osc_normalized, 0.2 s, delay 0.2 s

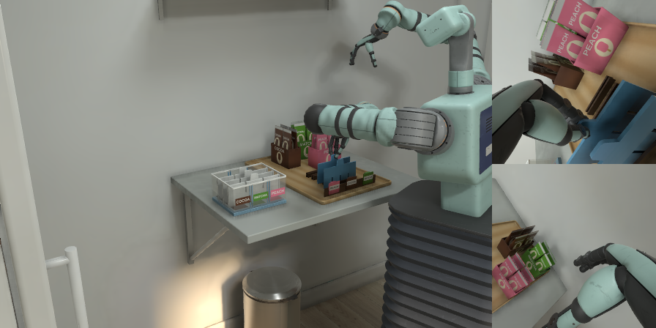R 480 -265 415, 0 0 -100, 100 -7 0, 81, tips 13 -10 103, 18 89 104, 3 90 105. L 474 -76 112, 14 28 -95, -95 32 -5, 0, tips 12 -31 105, 20 -43 106, 6 -44 105. Base. Camera -437 1459 701, 62 -71 -33, -76 -65 -2

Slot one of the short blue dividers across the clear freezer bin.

[0.000, 0.000, 0.000, 0.000, 0.000, 0.000, -1.00, 0.000, 0.000, 0.000, 0.000, 0.000, 0.000, 0.000, 0.000, 0.000, 0.046, 0.099, 0.258, -0.010, 0.009, -0.146, 1.00, 0.000, 0.000, 0.000, 0.000, 0.000, 0.000, 0.000, 0.000, 0.000, 0.000, 0.000, 0.000]
